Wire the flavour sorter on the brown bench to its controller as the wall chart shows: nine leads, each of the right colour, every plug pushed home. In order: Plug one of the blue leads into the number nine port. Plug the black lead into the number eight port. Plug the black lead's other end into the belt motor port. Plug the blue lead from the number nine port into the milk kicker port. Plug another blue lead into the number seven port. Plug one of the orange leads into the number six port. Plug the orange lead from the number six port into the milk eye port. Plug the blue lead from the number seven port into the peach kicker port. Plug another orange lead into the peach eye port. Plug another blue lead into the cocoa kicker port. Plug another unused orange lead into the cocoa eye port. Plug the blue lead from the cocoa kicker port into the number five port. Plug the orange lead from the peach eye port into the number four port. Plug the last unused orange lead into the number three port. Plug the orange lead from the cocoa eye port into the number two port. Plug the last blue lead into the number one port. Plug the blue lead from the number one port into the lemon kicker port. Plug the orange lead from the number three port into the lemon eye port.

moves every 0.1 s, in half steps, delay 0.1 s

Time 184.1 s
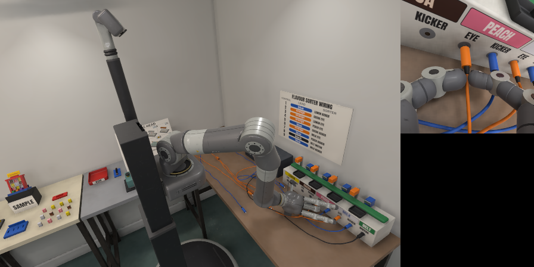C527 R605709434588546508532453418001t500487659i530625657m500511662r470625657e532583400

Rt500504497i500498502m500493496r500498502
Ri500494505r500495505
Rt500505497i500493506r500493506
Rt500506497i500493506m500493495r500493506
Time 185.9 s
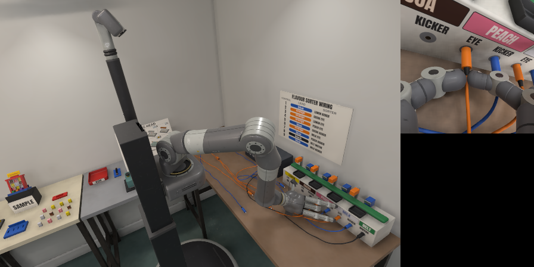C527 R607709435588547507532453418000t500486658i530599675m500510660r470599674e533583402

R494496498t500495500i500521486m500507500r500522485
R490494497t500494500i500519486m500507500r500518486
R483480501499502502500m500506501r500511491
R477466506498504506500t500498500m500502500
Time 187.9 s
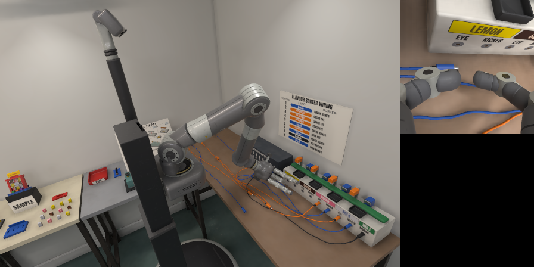C527 R582703479576565496525466409013t500481658i530624657m500517660r470625657e538567444

hold
R515510506500502500500
R531520517
R539524523500502500500
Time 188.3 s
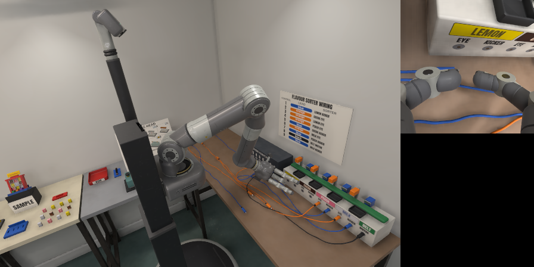C527 R584705480576565496524466409013t500481658i530624657m500517660r470625657e539568444

R536522520500502500500
R523524513
R510524507
R503522503
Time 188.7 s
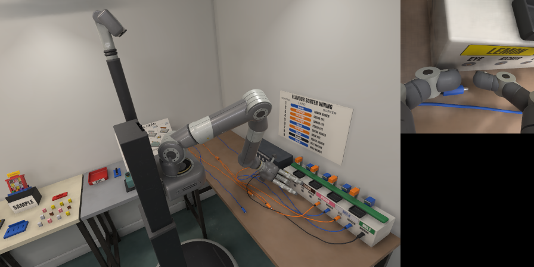C527 R590710484576565495523466409013t500481658i530624657m500517660r470625657e541574447

R500518500
R499512498
hold
R497502497502500501500
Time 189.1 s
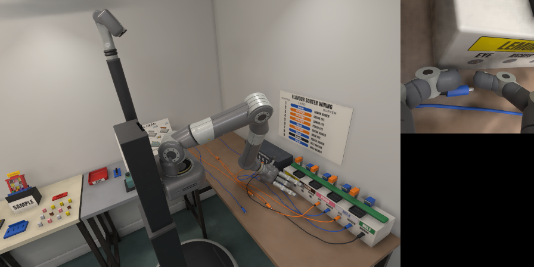C527 R591713484576565495523466409013t500481658i530624657m500517660r470625657e543578448

R493504496506500502500
R490506493512498503500e500504465
R486506490513496504500e498504454
R483508487513496504500t500500501
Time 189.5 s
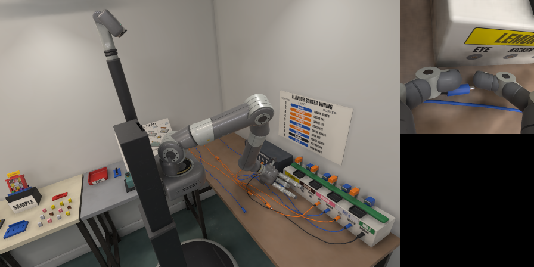C527 R589714483575566499524471407012t500481657i530624657m500517660r470625657e543578444

R479508486513494504500
R473508486510492503500
R469506485504492501500t500499501
R466506486501490502500t500498501
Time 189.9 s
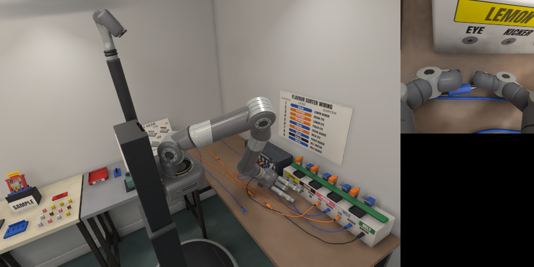C527 R585715481573567508529480406011t500482657i530624657m500517660r470625657e542578435

R466506486499490502500
R467504485500490500500t500498502
R470506488500490500500t500498502
R478506490500492500500t500497502
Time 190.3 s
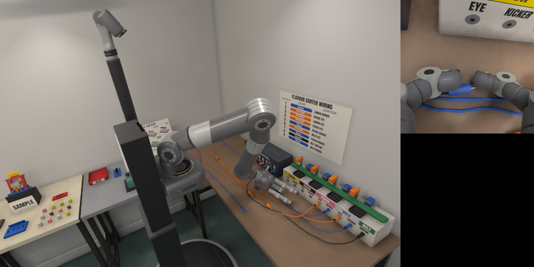C527 R578715478572568513536480409012t500482657i530624657m500517660r470625657e541578430

R483502493
R491490495498498499500
R500478500
R500472506500508500500t500499500
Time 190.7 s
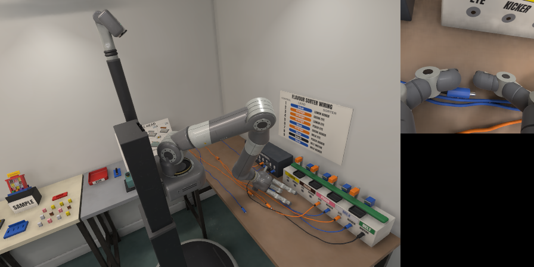C527 R576713477572568515538480410014t500480659i530624657m500517660r470625657e540576428

R495474511500520500500t500501499
R490482514500530500500
R490488514502536501500
R490492512500538500500
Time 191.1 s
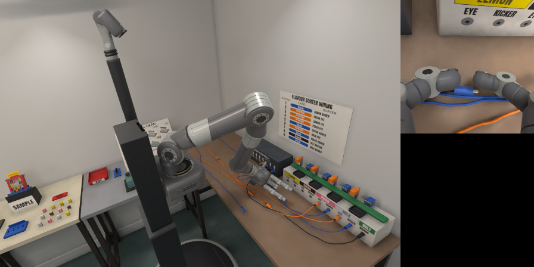C527 R574708479573568504523481404013t500480658i530625657m500517660r470625657e540573433

R490492512500538500500
R491494516500536500500e507506548
R492494514499538502500e505506549
R490494514499538502500e502504552
